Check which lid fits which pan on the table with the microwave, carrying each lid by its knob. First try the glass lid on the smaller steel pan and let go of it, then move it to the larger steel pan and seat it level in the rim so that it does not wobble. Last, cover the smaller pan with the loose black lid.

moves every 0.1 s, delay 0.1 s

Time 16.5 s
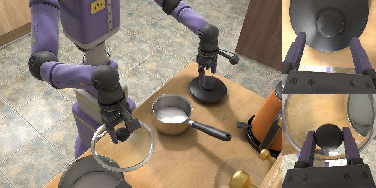C547 R484655355517597481425500434040e430622395 L562680443513599489434500425068e527632497

R468499464499503500500
R469500466499503500500
R472501472499503500500
R478503478499503500500
R486505487
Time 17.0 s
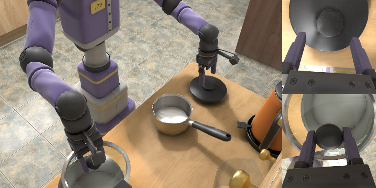C547 R468656335516597480421501438040e428617392 L562680443513599489434500425068e527632497

R493505495
R497502500
R499499502
hold
hold
hold
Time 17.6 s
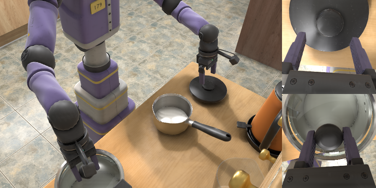C547 R465659332516597479421500439040e429615391 L562680443513599489434500425068e527632497

hold
R500498505
R501497506
hold
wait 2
R499504502
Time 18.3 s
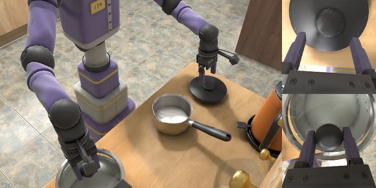C547 R465658332516597479421500439040e429615391 L562680443513599489434500425068e527632497

R498510502
R498512502
R499512502
R500509503
R499505504
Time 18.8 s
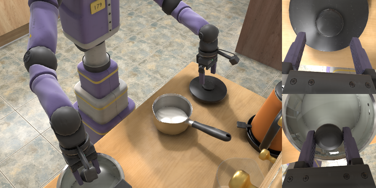C547 R465665332516597480421500439040e431617392 L562680443513599489434500425068e527632497

hold
hold
hold
R499501502500501500528
hold
hold
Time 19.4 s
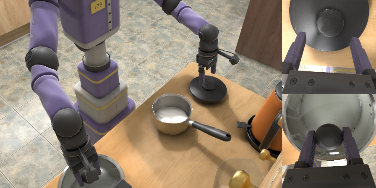C547 R465666332516596479421500439040e431617392 L562680443513599489434500425068e527632497

R499501503
R499499503500500500500
hold
R499497504
R499489504
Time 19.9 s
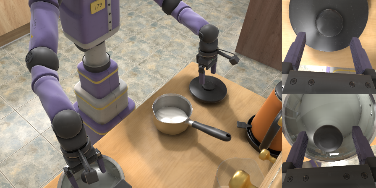C547 R465666332516597479420500439068e431617392 L562680443513599489434500425068e527632497

R499480505
R497468511
R494459517e479492497
R492460520
R492468522
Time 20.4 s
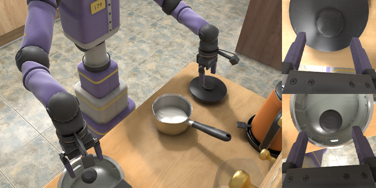C547 R464656334515596479420499439068e423615391 L562680443513599489434500425068e527632497

R494478518
R496487513
R498494508
hold
hold
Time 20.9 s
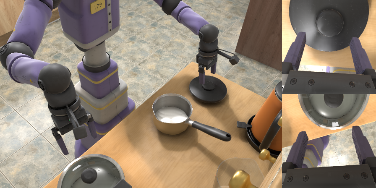C547 R461643343515597479420499439068e416613392 L562680443513599489434500425068e527632497

hold
hold
R499499501
hold
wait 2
L502505500
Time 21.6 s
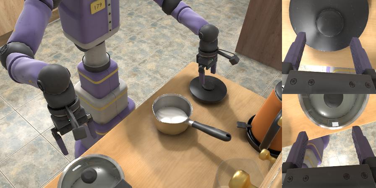C547 R461643342516597479420500439068e416613392 L562680443513599489434500425068e527632497

L504512498
L504516497
L503517498
R500499502 L502514500
L500509501
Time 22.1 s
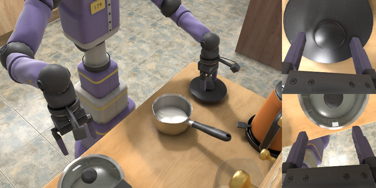C547 R461643342516597479420500439068e416613392 L564688441513599489434500425068e525631492

L499503501
hold
hold
L499499502499500500460
L499499502499500500460
L499499502500500500460
